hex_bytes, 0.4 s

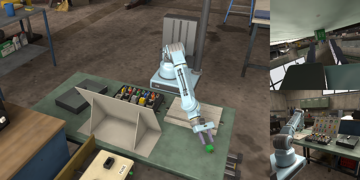R 334 903 891, 27 57 -78, 94 0 33, 36. Base. Camera 941, 0 56 83, 100 1 0

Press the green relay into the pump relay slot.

7E780486880B7FF807828800800800
